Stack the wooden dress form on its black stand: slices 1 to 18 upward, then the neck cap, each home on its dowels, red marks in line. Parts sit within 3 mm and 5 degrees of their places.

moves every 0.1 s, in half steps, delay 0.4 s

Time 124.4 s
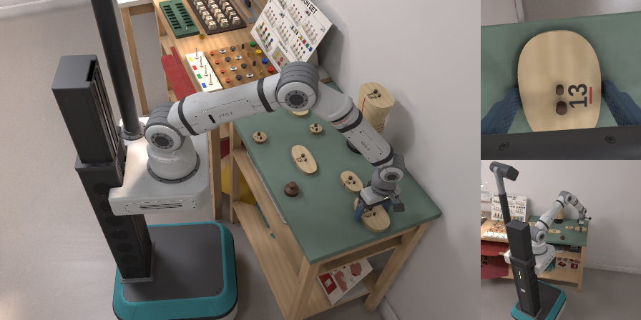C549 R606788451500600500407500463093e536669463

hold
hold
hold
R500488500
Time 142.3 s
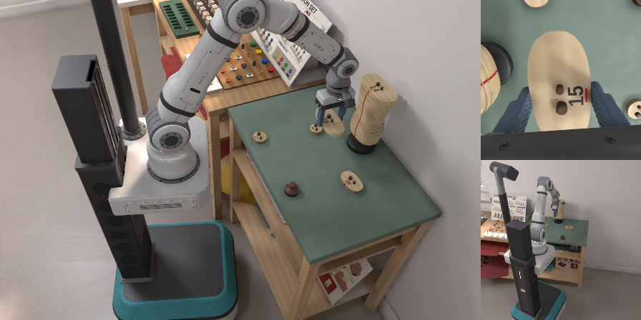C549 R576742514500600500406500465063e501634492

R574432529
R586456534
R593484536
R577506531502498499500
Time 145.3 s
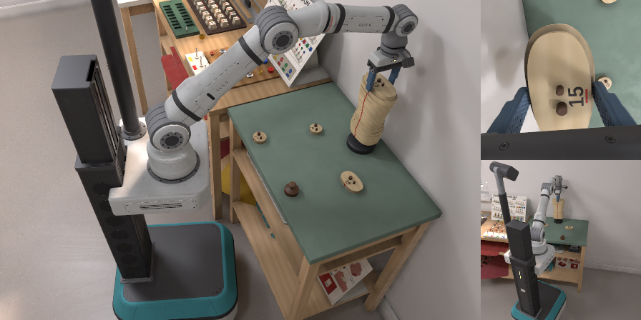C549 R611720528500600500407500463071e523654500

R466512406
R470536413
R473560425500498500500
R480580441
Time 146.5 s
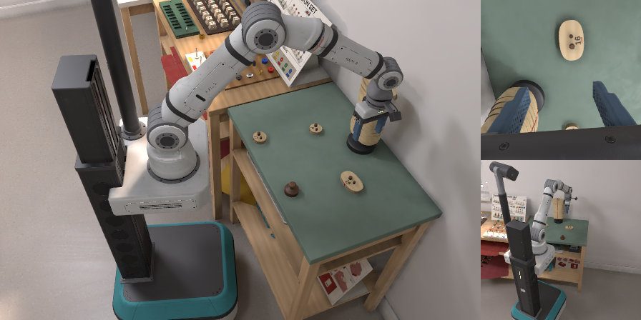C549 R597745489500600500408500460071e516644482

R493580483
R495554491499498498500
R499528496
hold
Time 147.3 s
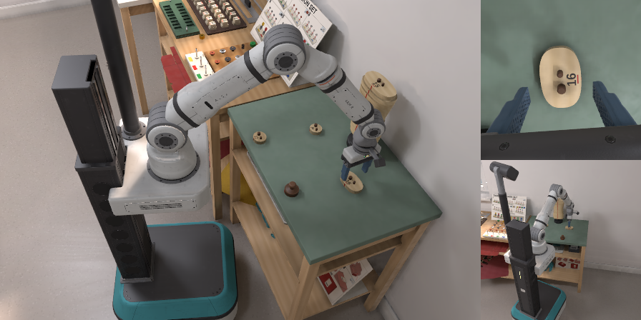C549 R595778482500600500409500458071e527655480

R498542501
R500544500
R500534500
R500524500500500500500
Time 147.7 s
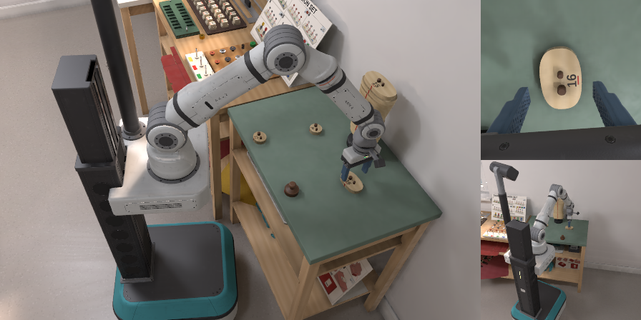C549 R595778482500600500409500458071e528656480

R500516500
hold
hold
hold
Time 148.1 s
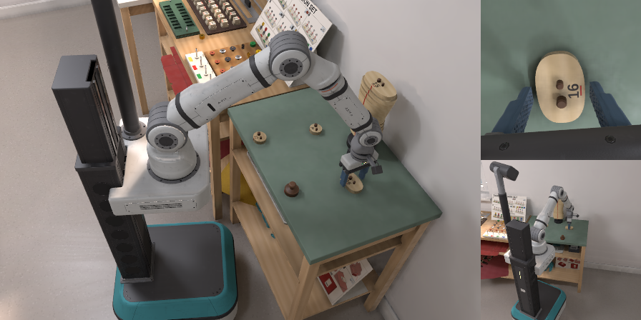C549 R595787482500600500409500458064e531660480

R500500500500500500479
hold
hold
hold
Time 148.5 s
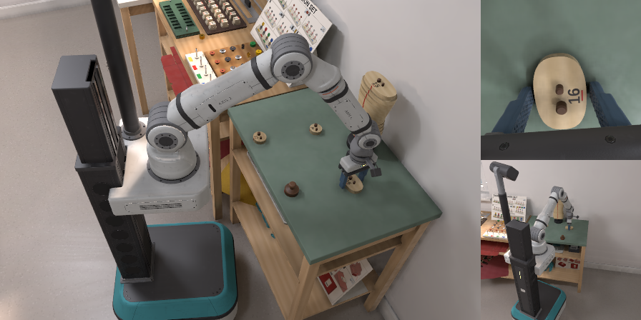C549 R595788482500600500409500458064e532661480

hold
hold
R500488500
R500468500
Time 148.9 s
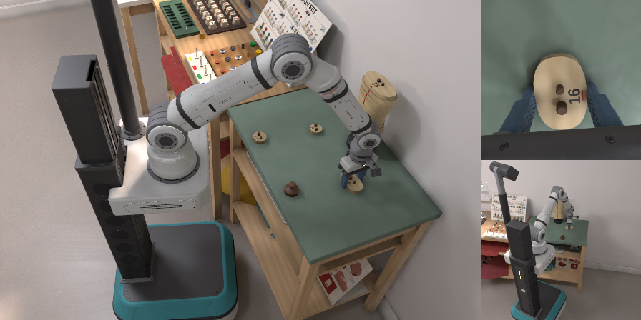C549 R595788482500600500409500458054e532661480

R498440501
R498410501
R502392506
R504388513501502502500
R508392523
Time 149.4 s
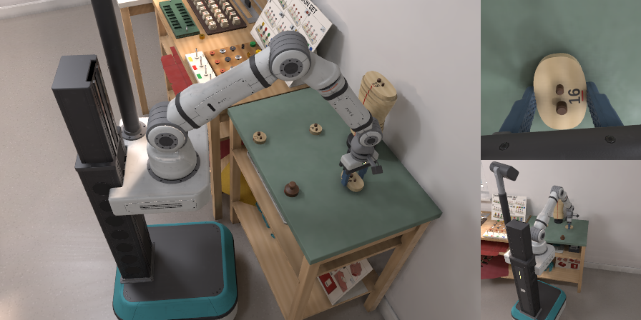C549 R595781482500600500409500458054e529657480

R513394532500502500500
R513396540500502500500
R514396542500502500500
R516398543500502500500
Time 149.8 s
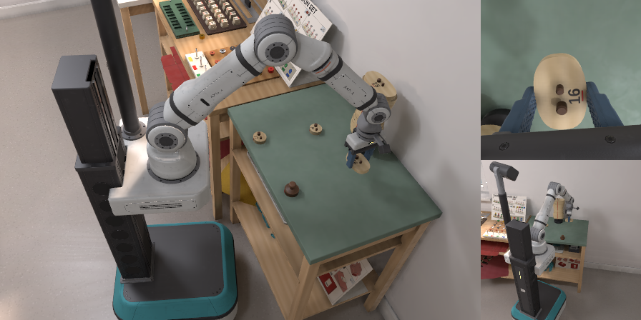C549 R596758485500600500409500458054e519647481

R517400545500502500500
R518402549500502500500
R519404553500502500500
R524418564500502500500
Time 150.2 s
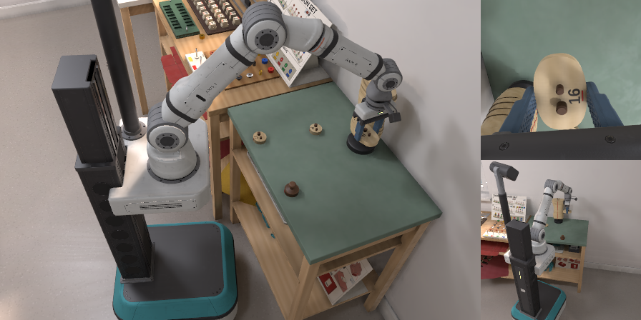C549 R599735494500600500408500460054e513642484

R529440581501502502500
R534466594501502502500
R535490598500502500500
R528506579
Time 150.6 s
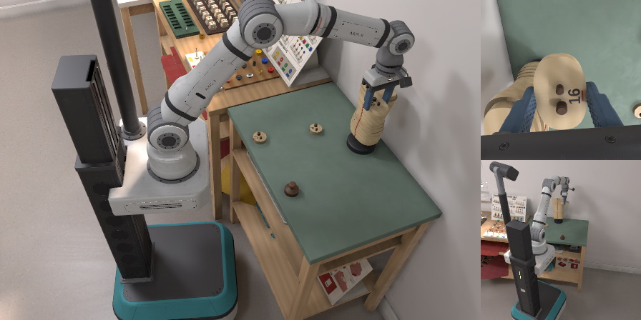C549 R603715506500600500408500461054e513642489

R517518547502502499500
R507516519
R504508505
hold
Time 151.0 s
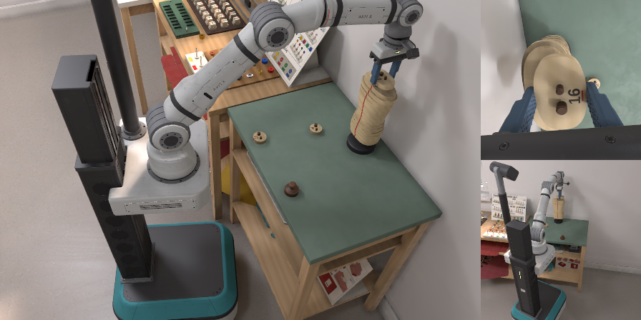C549 R610711525499600499407499462054e521652499

hold
hold
R498506499
R498514501
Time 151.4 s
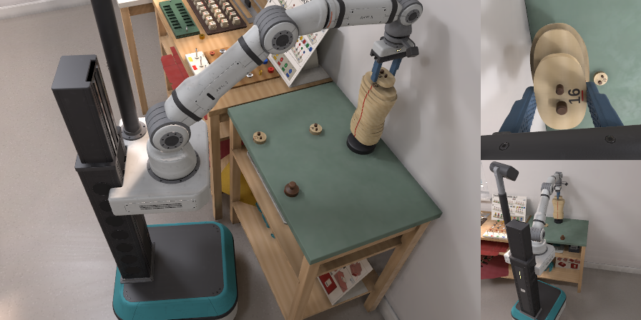C549 R611713528500600500407500463054e523654500

R500516500
R500516500
R500514500
R500512500
hold
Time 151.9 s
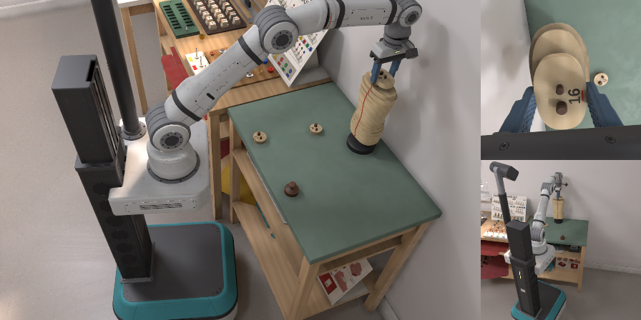C549 R611715528499600500407500463054e523654500

hold
hold
R500502500500500500510
R498502501500500500508
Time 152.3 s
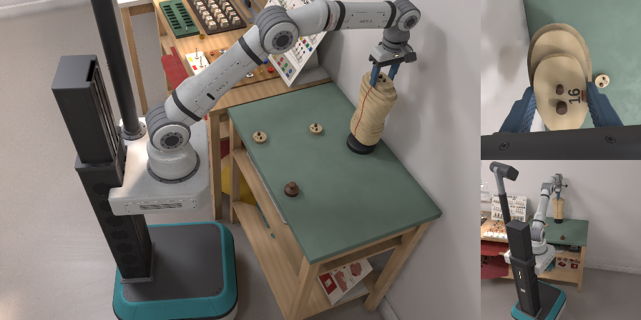C549 R611718528500600500407500463054e523654500

hold
R500500500
R499488498
R499468498
R484448500
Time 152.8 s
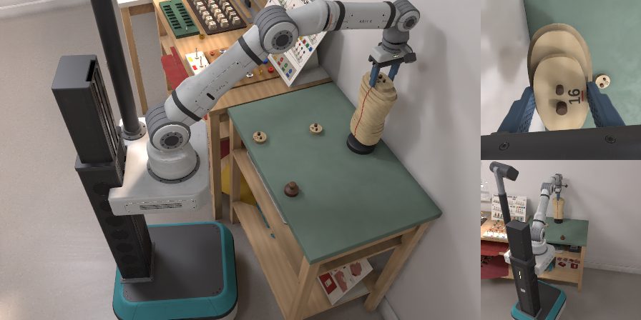C549 R611718528500600500407500463064e523654500

R455438502
R426452504
R404490506500502500500
R400528505
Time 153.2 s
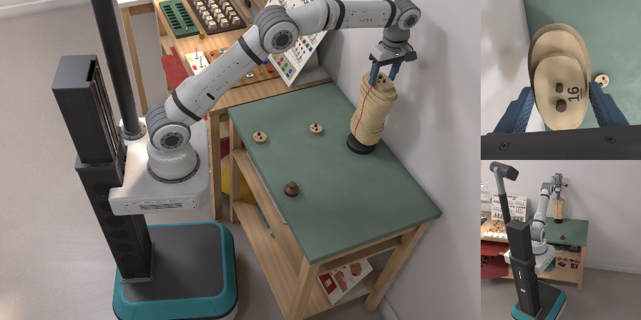C549 R611714527500600500407500463062e521652500

R404550504500502500500
R410564504
R414572505500502500500
R416574505
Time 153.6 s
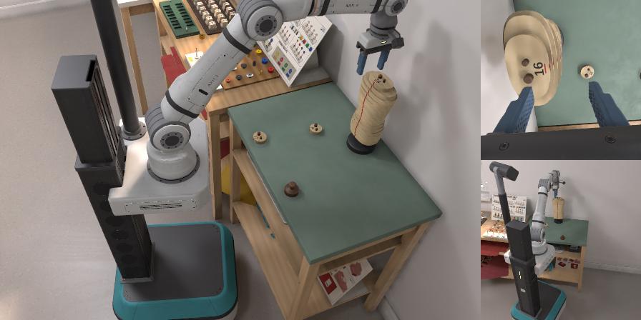C549 R594708528500600500407500464062e505638497

R418574504501502502500
R418574504501502502500
R418576504500504500500
R418576504
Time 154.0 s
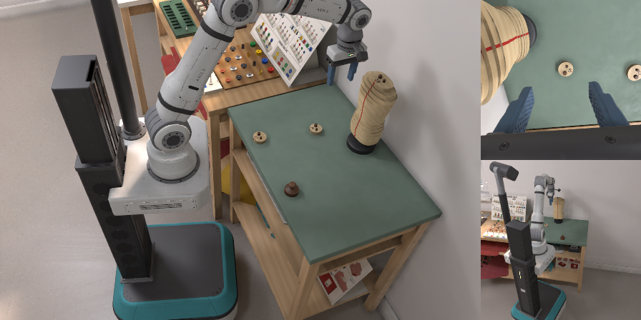C549 R574723529501600500406501465062e493630496

R418574504501502502500
R418574504
R418576504500502500500
R418576504500502500500
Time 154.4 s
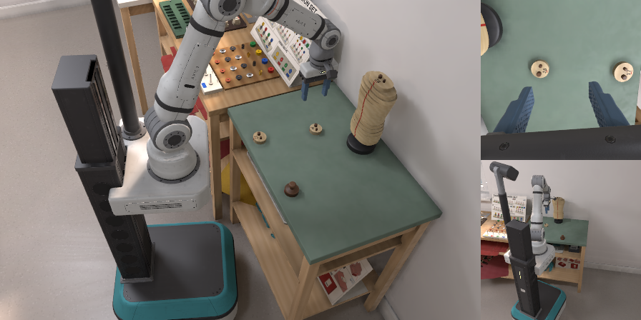C549 R556739530501600500406501467062e487628496

R418576504
R421576505500502500500
R424574504
R440564502501502502500
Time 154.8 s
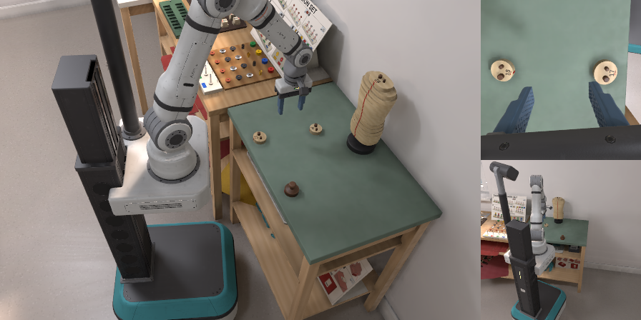C549 R539756531500600500405500468062e486628500

R467548501501502502500
R488528501
R496512501
hold
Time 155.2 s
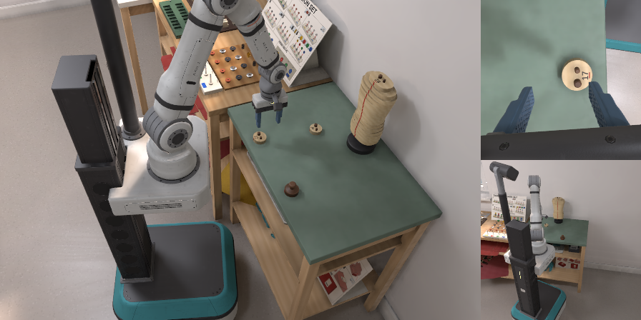C549 R522772531500600500405500469062e488631507

hold
hold
R500520500500500500495
R499540498
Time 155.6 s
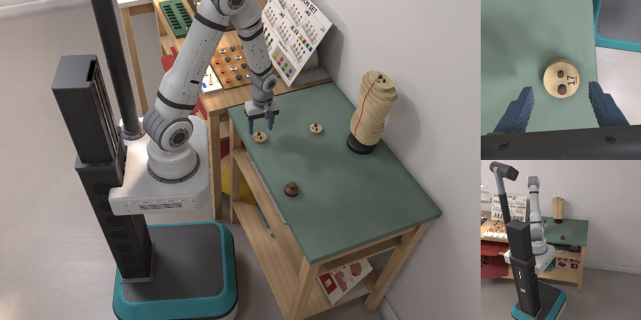C549 R519778532500600500405500470062e491633509

R500542500
R500534500
R498524499
R500516500
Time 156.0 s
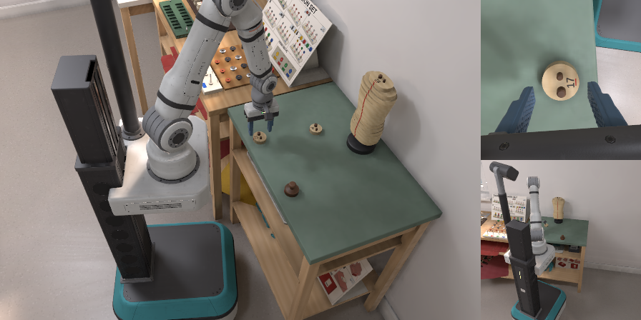C549 R519782532500600500405500470057e494636512

hold
hold
hold
R500500500500502500479
